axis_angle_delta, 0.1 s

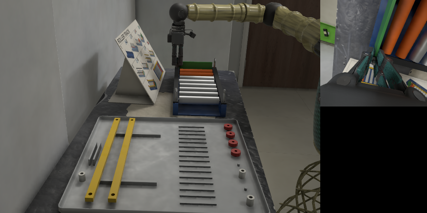R 616 -630 846, 0 0 -100, 7 100 0, 12. Base. Camera 720 989 1335, -1 -91 -41, -100 1 1

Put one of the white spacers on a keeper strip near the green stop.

position: 0.0 0.1 -0.1; rotation: 0.06 0.03 1.00 0.5; gripper: 2.6
base: 0.0 0.0 0.0
